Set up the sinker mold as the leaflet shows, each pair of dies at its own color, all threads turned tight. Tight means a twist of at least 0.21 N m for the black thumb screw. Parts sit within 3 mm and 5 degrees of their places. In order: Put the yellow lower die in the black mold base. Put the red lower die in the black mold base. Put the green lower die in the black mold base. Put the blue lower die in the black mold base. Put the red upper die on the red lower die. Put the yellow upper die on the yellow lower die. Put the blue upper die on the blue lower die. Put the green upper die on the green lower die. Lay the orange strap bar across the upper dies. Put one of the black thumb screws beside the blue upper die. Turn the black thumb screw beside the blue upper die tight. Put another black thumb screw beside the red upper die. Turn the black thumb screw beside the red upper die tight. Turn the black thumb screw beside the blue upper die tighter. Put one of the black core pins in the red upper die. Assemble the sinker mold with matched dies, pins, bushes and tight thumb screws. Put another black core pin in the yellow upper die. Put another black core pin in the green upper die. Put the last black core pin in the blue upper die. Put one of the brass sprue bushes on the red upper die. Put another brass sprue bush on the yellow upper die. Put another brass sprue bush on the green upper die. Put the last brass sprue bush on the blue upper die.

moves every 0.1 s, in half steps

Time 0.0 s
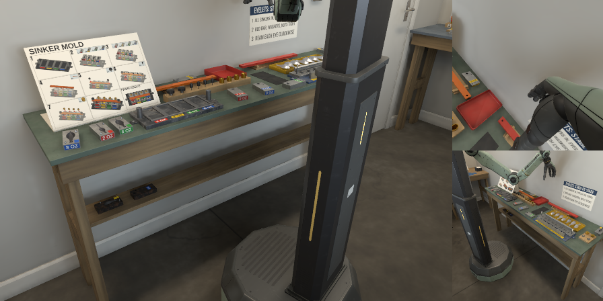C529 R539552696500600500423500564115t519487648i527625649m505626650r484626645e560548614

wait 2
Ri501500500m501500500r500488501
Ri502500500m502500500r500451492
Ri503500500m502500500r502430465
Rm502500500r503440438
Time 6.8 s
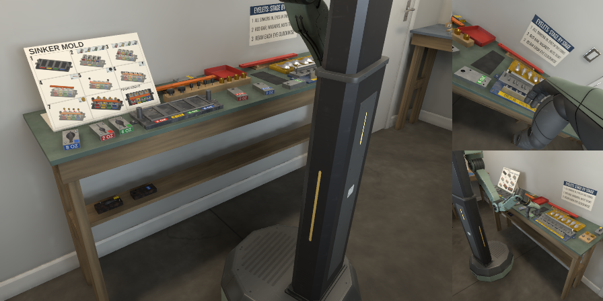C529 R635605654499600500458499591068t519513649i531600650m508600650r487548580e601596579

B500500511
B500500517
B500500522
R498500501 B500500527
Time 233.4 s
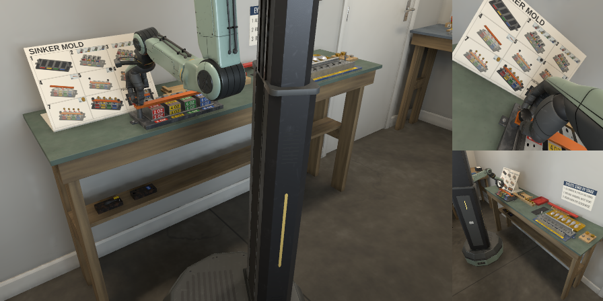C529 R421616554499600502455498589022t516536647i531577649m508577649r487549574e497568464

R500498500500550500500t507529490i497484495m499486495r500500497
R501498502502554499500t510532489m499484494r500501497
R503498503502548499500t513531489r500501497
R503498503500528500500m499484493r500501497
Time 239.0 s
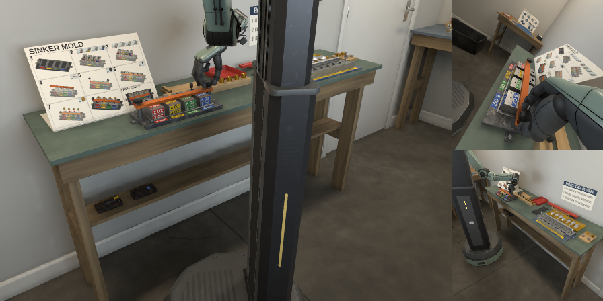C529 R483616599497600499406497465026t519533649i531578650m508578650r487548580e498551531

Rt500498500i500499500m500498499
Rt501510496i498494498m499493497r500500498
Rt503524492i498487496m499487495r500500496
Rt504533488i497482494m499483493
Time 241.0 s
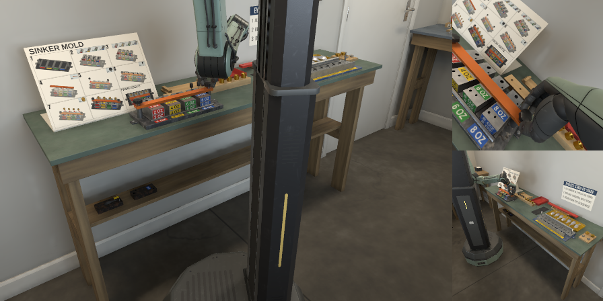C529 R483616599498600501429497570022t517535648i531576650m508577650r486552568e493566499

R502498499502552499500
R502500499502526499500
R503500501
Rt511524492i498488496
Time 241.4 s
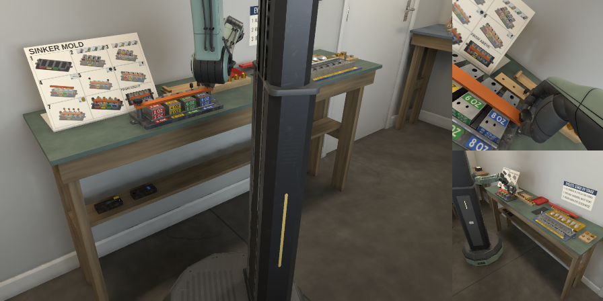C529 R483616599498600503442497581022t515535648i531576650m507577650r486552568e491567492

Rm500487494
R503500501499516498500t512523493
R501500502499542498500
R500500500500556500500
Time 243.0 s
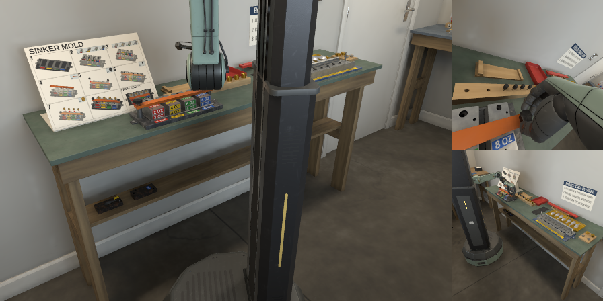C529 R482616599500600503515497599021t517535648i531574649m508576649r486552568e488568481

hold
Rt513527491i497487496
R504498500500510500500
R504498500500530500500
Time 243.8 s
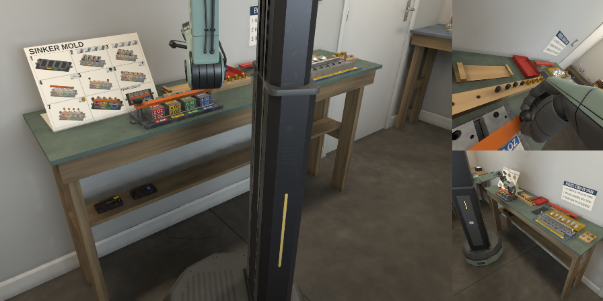C529 R482616599501600503540496592021t516535648i532573650m508577650r486552568e487568483

Rt516523493i496490496m499487495
Rt513521494i497491497m499489496
Rt507509498i498496498m500495498
Rt499500500i501500500m501500500
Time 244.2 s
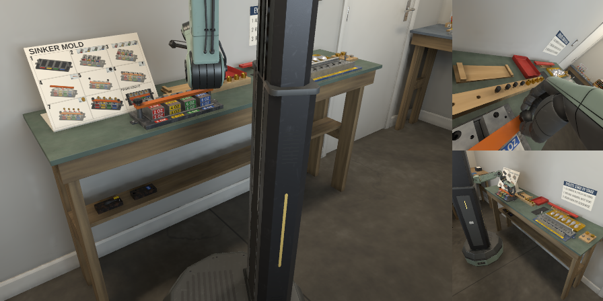C529 R482616599501600503540496591023t516534648i532574650m508577650r486552568e487568483

Ri500501500m501501500
R504498498t500500499
Rt500501499i499500500m500502500
R499500498t500499500i500501500m500503500
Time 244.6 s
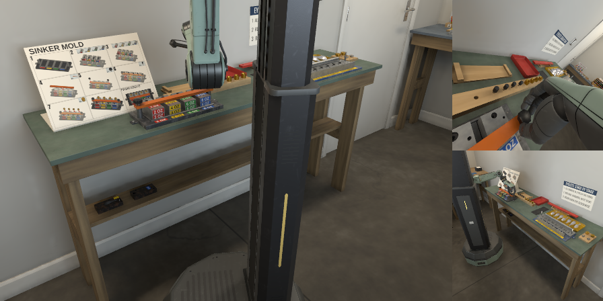C529 R483615599502600503542497591027t516532648i532577650m508578650r486552568e487568483

R499484498498500501500t501496500i500506500m500506500r500499502
R498464501498498501500t502491500i500511499m500508500r500498506
R493462508500488500500t503492500i498512499m500508500
R485476515500474500500t502495501i499507500r500499506
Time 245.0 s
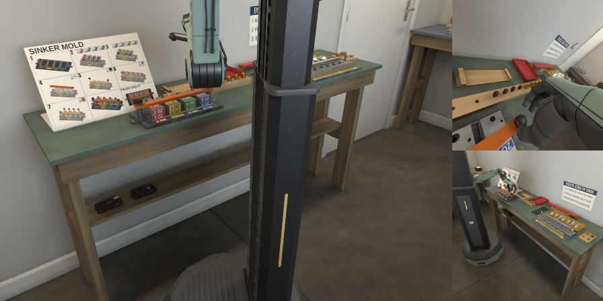C529 R482609600501600503535497594045t518524648i531588649m508587650r486550573e487568485

R482492519500468500500r501499506
R481502522500466500500r501499505
R479508522500466500500t501501500r501499504
R481508522500466500500r500499502
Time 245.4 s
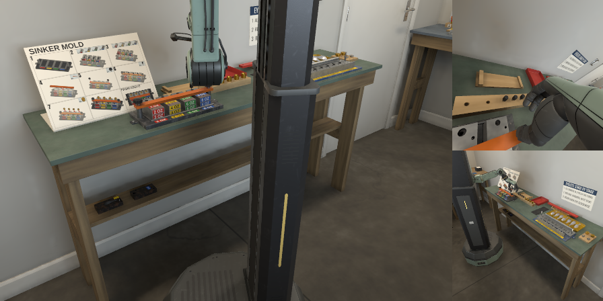C529 R478609605501600503513497599047t519523649i531589650m508588650r487549579e487568488

R481508522501466502500
R479508522501466502500
R481508522500466500500
R481508522500466500500
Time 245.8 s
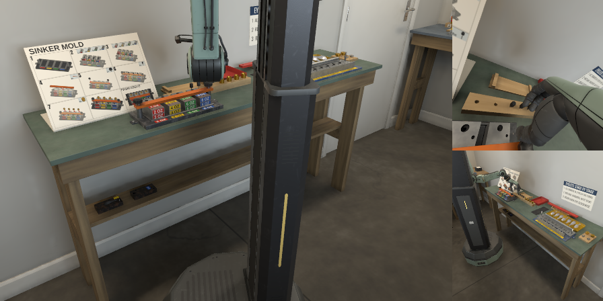C529 R473611610500600503483497598046t519524649i531589650m508588650r487548580e487567494

R482508523501466502500
R481508522501466502500
R481508522500466500500
R481508522500466500500
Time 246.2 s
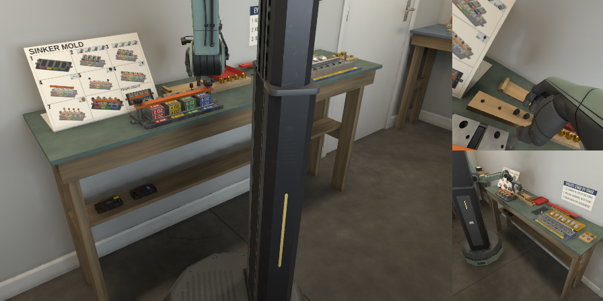C529 R468613615499600503457497590046t519524649i531589650m508588650r487548580e488565502

R484508518501470502500
R487506515501476502500
R489504509500482500500
R494506505498488501500
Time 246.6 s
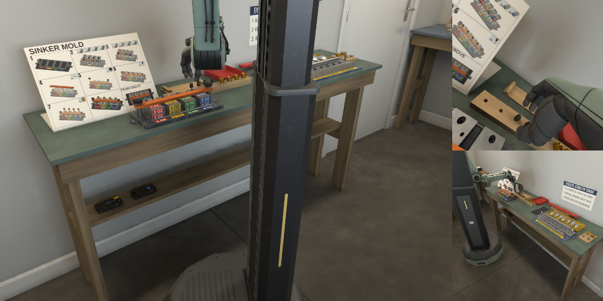C529 R465615618499600503442497581046t519524649i531589650m508588650r487548580e488563509

R497506503
R498504501
R499502498
R499502498
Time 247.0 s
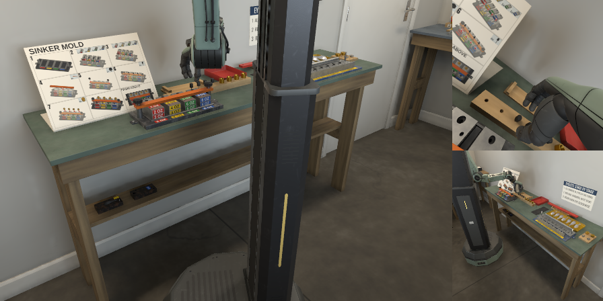C529 R465616619498600502441497581046t519524649i531589650m508588650r487548580e488562510

hold
hold
hold
R496516500t500502500i499498500m500497500
R492530497t500506500i499494500m500494500
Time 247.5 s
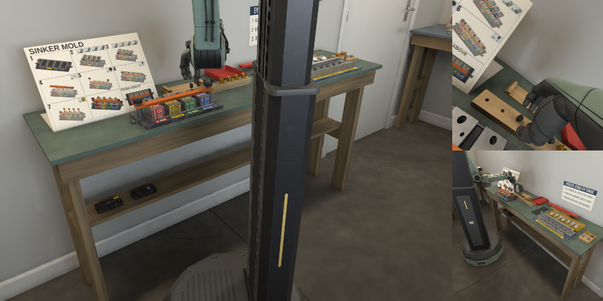C529 R465618618498600502441497581044t519525649i531588650m508587650r487548580e488562510

R493534499t500509500i500491500m500491500
R497530499502498499500t500511500i500489500m500490500
R500516500t500511500i500489500m500489500
R500504500500500500500t500510500i500489500m500493500
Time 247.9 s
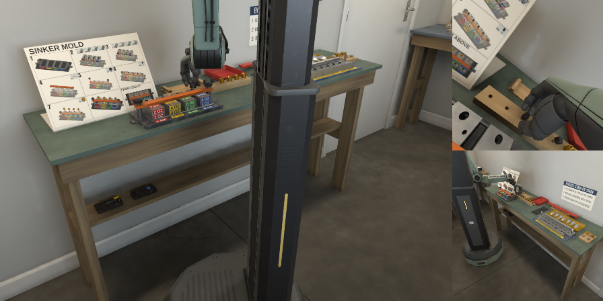C529 R464623618498600502440497580022t520536649i531577650m508576650r487548580e488563510

Rt500503500i500495500m500494500
Rt500503500i500496500m500496500
Rt500501499m500498499
Rt500506498i499496499m500497498r500500498
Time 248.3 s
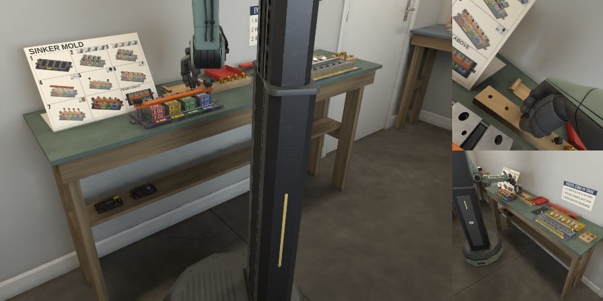C529 R464623618498600502441497580010t520541649i531570650m508570650r487548580e488562510

Rt500502500i500499500m500499500r500501500
Rt500501500i500499499m500499500
Rt501504499i500497499m499497499r500500499
Rt501509497i499495498m499495498r500500496
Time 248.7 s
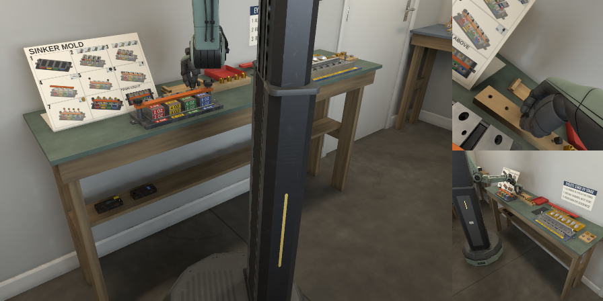C529 R464623618498600502441497580007t520543648i531568649m508569649r487549579e488562510

Ri499496499
Ri499496499r500500496
R502492499r500500497
R501480497r500500497
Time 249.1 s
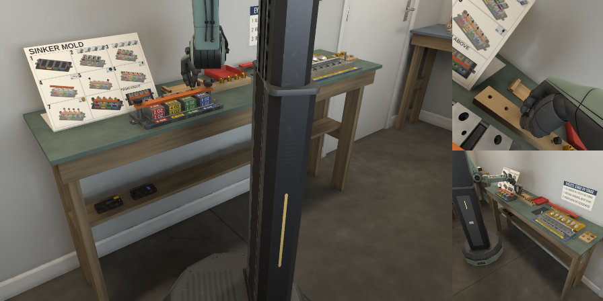C529 R464622618498600502441497580005t520544648i530568650m508568649r487549574e488563510

R499464498r500501497
R498450495
R492436477t500507498r500501497
R484432455
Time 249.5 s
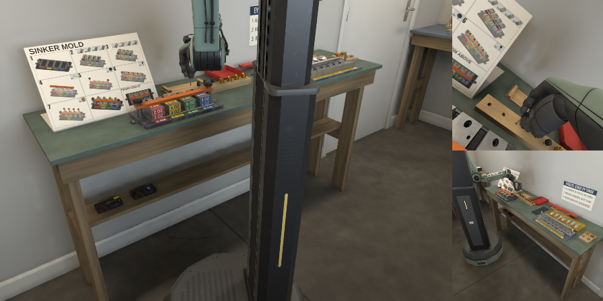C529 R463610615498600503441497580005t520544648i530568650m508568649r487550570e488563507

R474450428r500501497
R468474409
R464488400
R463494398498502501500
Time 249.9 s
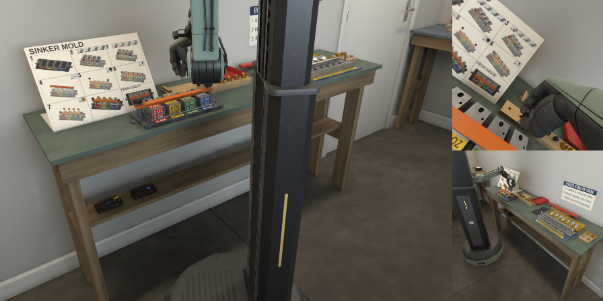C529 R455604595498600503441497581005t520544648i530568650m508568649r487551568e487567491

R461496399
R464496400
R464496400
R463496398
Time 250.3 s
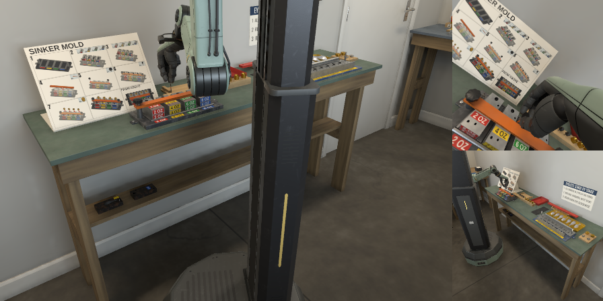C529 R447603572498600503442497581005t520544648i530568650m508568649r487551568e489569471

R463494398
R465498404
R475514430500500500500
R485530456
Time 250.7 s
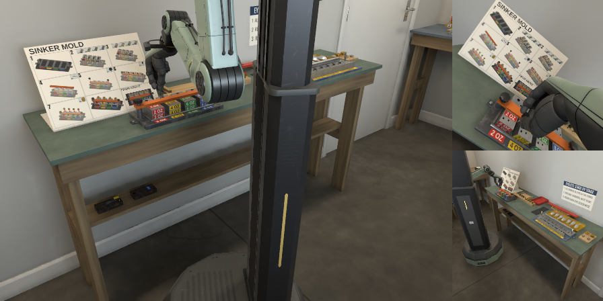C529 R441604554499600503442497581005t520544648i530568650m508568649r487551568e497566455

R494530481498500501500
R498524496
R499514503
R500508500
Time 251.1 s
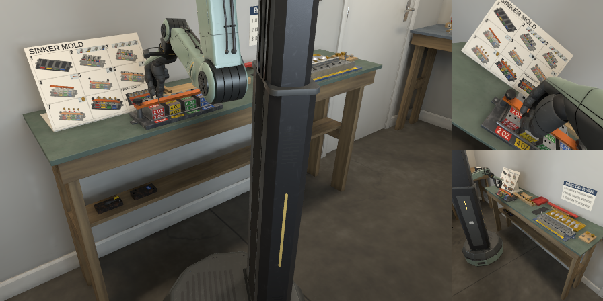C529 R440609553498600502442497581005t520544648i530568650m508568649r487551568e498566452

hold
hold
hold
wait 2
R488502503
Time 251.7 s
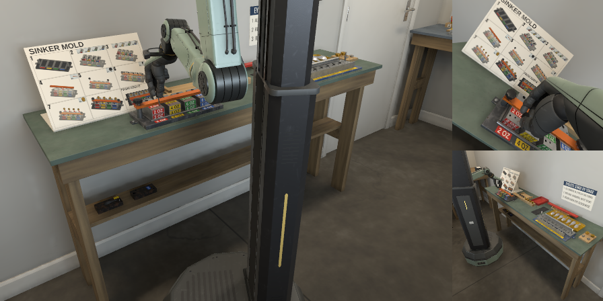C529 R440609553498600502442497581005t520544648i530568650m508568649r487551568e498566452

R477504504
R482506504
R493508503
R497510499
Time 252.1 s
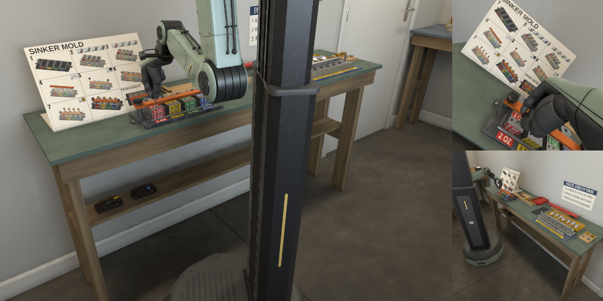C529 R437610553499600502442497581005t520544648i530568650m508568649r487551568e498566455

R499508498
hold
hold
hold
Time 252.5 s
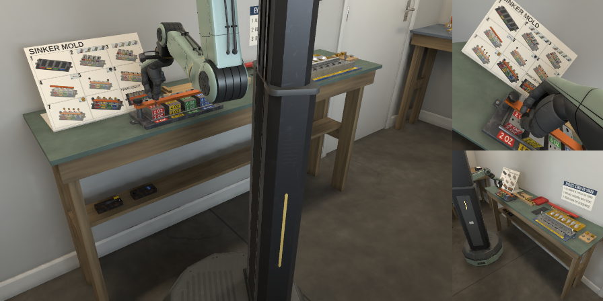C529 R437611553498600502442497581005t520544648i530568650m508568649r487551568e499566455

R501514502
R501526502
R502530499
R502528499
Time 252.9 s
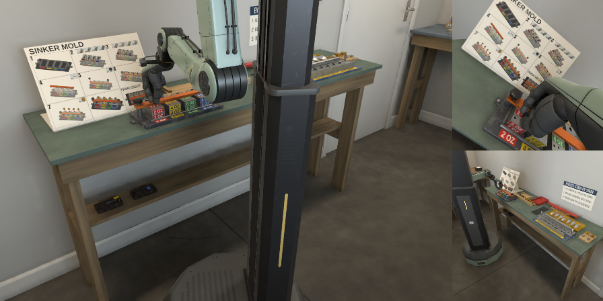C529 R437616553498600502442497581005t520544648i530568650m508568649r487551568e499566454

R500522500
R500514500
R500506500
hold
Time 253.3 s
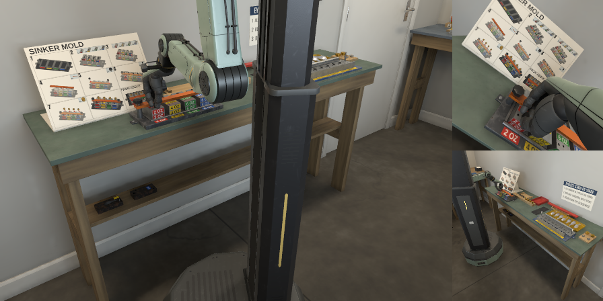C529 R437619554498600502442497581005t519544648i530568650m508568649r487551568e499566454

hold
Rt500503499i500498499m500498499
R500498500t501500500i500499500m500499500
Rt500499500i500501500m500501500
hold
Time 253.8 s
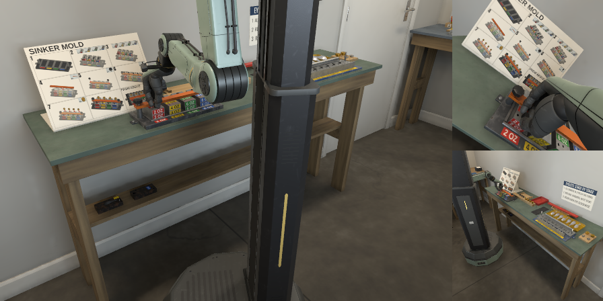C529 R437619554498600502442497581007t520542648i531568650m508569649r487551568e499566454

Rt500499500i500502500m500502500
R500496500m500502500
R500476500t500495500i500506500m500506500r500500501
R503458507t500491500i500510500m500510500r500498506
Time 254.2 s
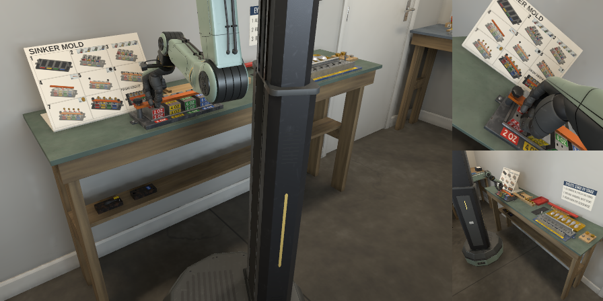C529 R437617553498600502442497581012t520541648i531571650m508572649r487551568e499566454

R519466537t500488500i500512500m500511500r500499506
R536482570t500492500r500499507
R544494588r500499506
R545504591r500499505
